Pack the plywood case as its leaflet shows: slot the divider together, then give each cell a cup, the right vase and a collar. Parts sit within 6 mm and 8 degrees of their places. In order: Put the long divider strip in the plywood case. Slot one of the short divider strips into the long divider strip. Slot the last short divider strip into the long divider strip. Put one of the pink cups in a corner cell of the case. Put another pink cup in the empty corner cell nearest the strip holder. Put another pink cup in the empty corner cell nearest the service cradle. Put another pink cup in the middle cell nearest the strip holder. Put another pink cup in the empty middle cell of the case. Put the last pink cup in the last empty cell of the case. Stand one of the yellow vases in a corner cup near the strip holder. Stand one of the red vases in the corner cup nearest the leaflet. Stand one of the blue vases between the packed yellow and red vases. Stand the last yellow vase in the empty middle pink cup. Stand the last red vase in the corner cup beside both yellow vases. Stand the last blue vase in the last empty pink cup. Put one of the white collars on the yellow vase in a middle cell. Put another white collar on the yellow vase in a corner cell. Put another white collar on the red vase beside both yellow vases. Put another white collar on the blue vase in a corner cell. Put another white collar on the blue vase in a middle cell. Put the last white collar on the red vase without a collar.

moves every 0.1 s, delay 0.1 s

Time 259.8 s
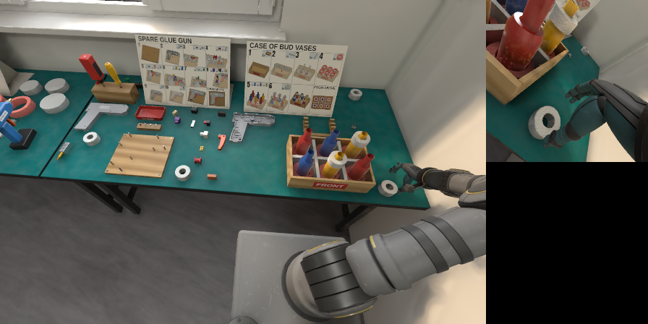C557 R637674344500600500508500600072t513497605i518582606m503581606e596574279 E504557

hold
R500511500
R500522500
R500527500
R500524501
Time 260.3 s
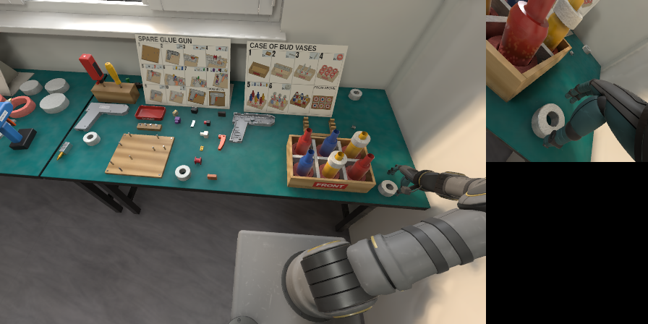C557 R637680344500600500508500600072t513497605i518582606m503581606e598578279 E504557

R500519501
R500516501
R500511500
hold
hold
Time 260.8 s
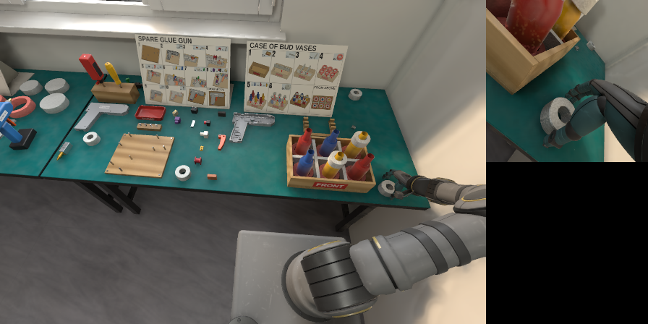C557 R637686344500600500508500600072t513497605i518582606m503581606e600583279 E504557

Rt500503500i500499500m500498500
Rt500505500i500496500m500496500
hold
Rt500504500i500497500m500496500
Rt500504500i500497500m500496500
Rt500504500i500497500m500496500
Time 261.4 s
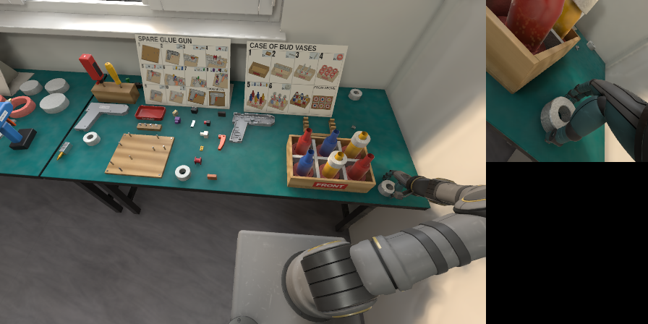C557 R637686344500600500508500600061t513503605i518577606m503576606e600583279 E504557

Rt500504500i500497500m500495500
Rt500504500i500497500m500495500
Rt500504500i500497500m500495500
Rt500499500i500497500m500500499
Ri500497500
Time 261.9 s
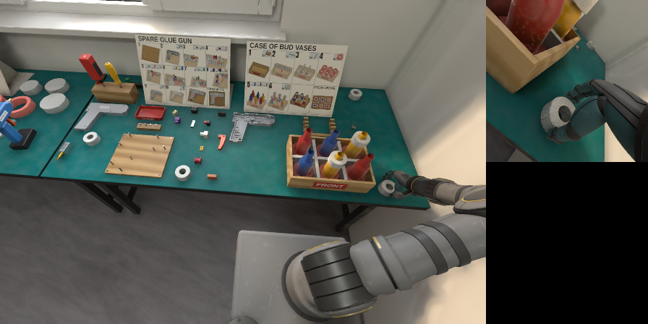C557 R637686344500600500508500600054t513506605i518573606m503572606e600583279 E504557

Ri500497500
Ri500497500
Rt500503500i500500499m500499500
Rt500508500i500498500m500498500
hold
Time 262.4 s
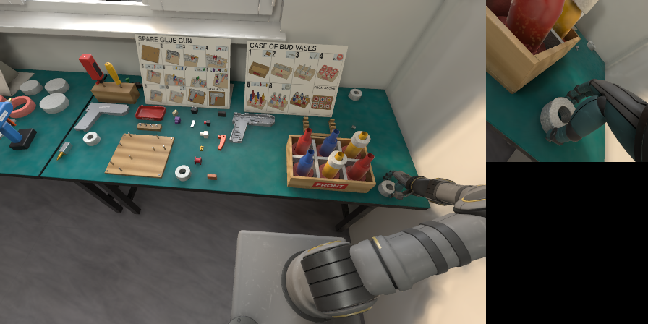C557 R637686344500600500508500600054t513505605i518572605m503572605e600583279 E504557

Rt500508500i500496500m500497500
Ri500495500m500496500
Rt500506500
hold
hold
R499488501
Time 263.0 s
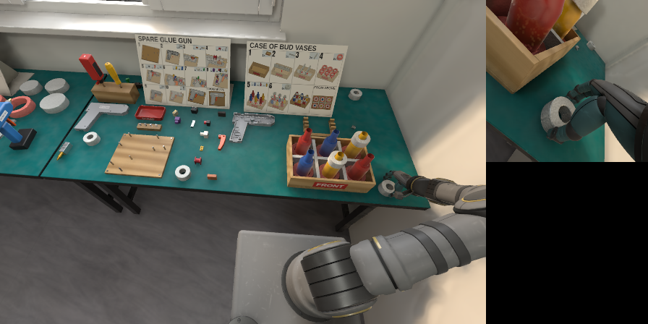C557 R637686344500600500508500600052t513506605i518571605m503571605e600583279 E504557

R500474501
R500457500
R500447500500499500500
R498440501
R494437503500498500500
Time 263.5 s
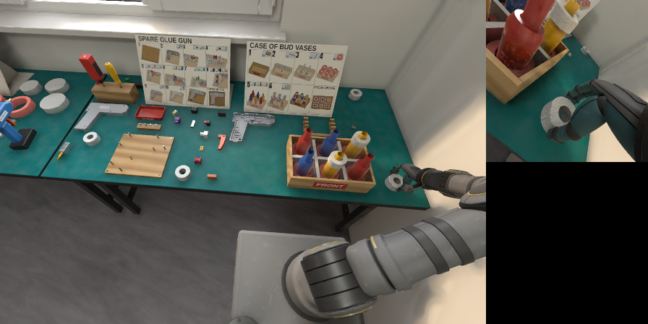C557 R637669344500600500507500600052t513506605i518571605m503571605e594571278 E504557

R483441508500497500500
R470447514
R459453518499497501500
R454455519499497501500
R452456517500497501500
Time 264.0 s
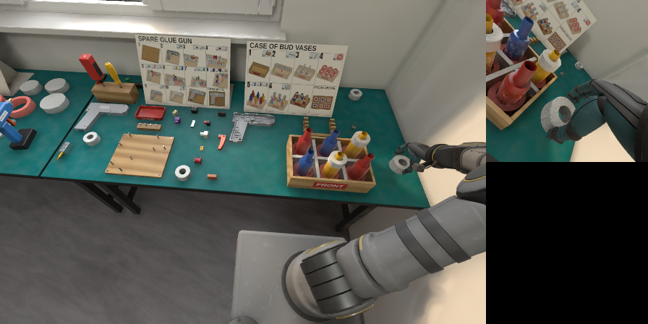C557 R625646349500600500504500600052t513506605i518571605m503571605e579557278 E504557

R452458515500497500500
R455470513500497500500
R460485510500496500500
R474510506
R487527503500497501500
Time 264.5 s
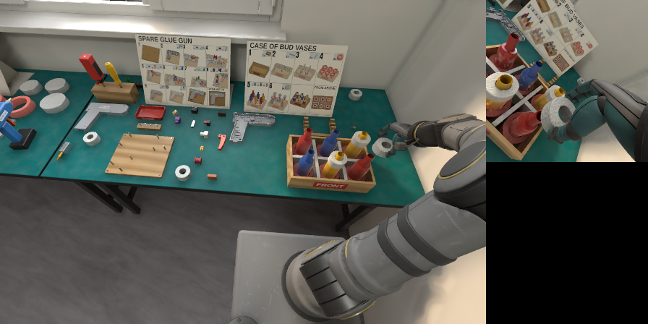C557 R607636354501600500499500600052t513506605i518571605m503571605e567550276 E504557

R497527501
hold
hold
hold
hold
R500504501499500499500
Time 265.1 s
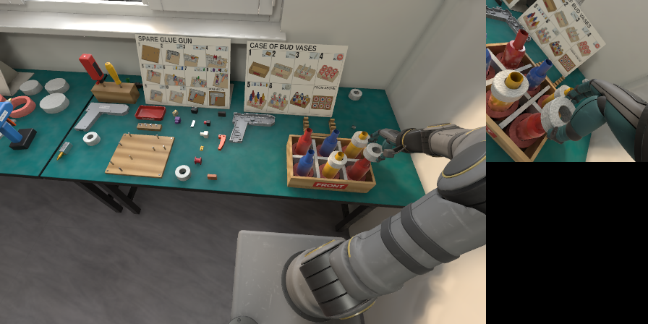C557 R606642354500600500497500600052t513506605i518571605m503571605e570551278 E504557

R499507501499500498500t501507500
R499511501
R500512500
R500516500
R501519500
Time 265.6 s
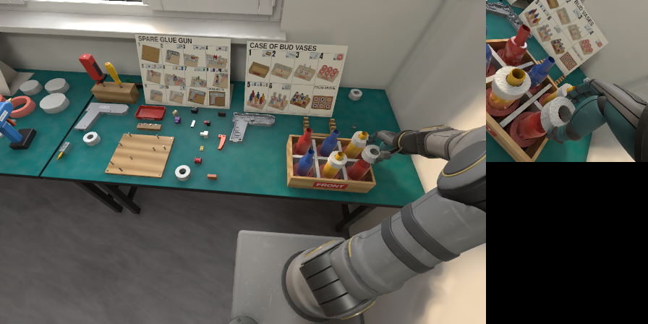C557 R606646355502600499497501600052t513506605i518571605m503571605e572553279 E504557

R500521501
R500521501
R500518500
R500514500
R500509500
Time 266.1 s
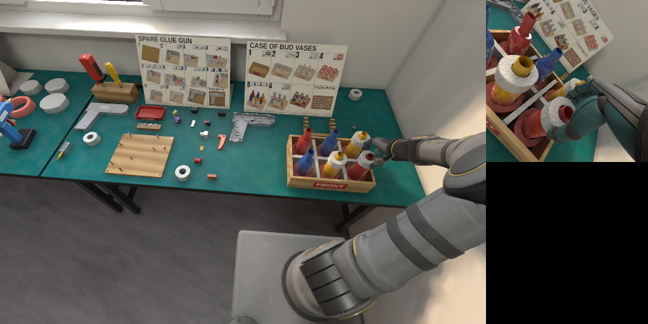C557 R606655355502600499497501600052t513506605i518571605m503571605e577556280 E504557

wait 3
Rt500503500i500498500m500499500
Rt500499500i500499500m500499500
Ri500501500m500501500
Rt500499500i500502500m500502500
Rt500498500i500503500m500503500
Rt500497500i500503500m500503500
Rt500494500i500506500m500507500
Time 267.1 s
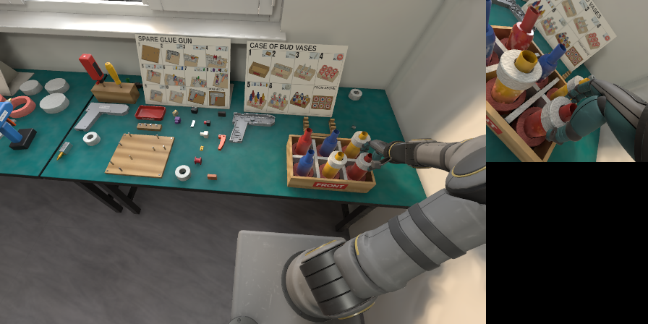C557 R606656355502600499497501600058t513503605i518574605m503574605e578557280 E504557

Rt500496500
Ri500504500
hold
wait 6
R500491500
R500480500t500498500i500502500m500502500
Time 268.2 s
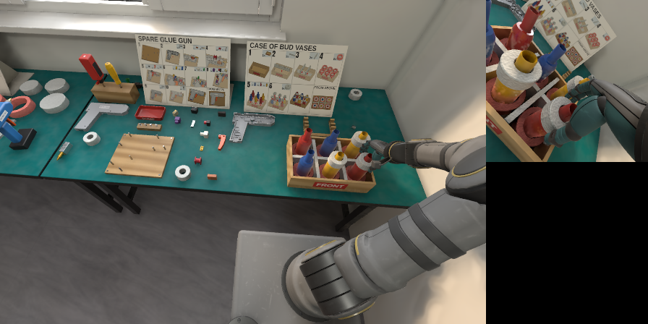C557 R606656355502600499497501600068t513499605i518579606m503580605e577556280 E504557

R500465500500498500500
R499454501500496500500
R491449501500490500500
R479452501500486500500
R461470501500483501500
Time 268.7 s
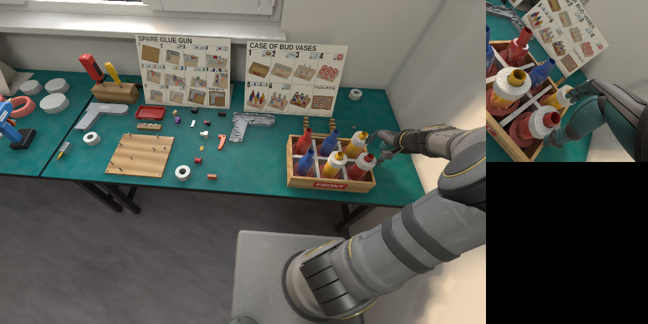C557 R604640355502600500490500600072t513497605i518581606m503582605e567550277 E504557

R447490501500483501500
R437505502499484501500
R434510503499484500500
R433511503500484500500
R434511502500484501500
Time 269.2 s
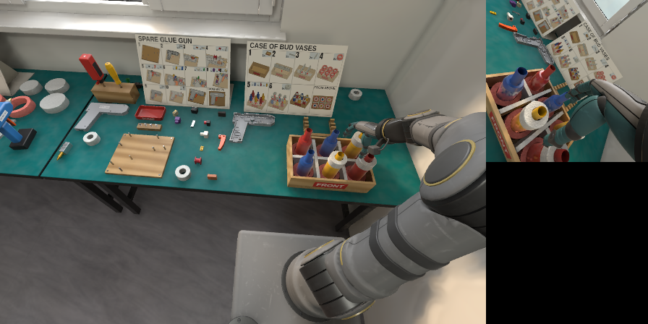C557 R580637355502600500466501594072t513497605i518581606m503582605e558547275 E504557

R434511502500484501500
R434511502500484501500
R434511503500484500500
R434511502500484501500
R434511502500485501500
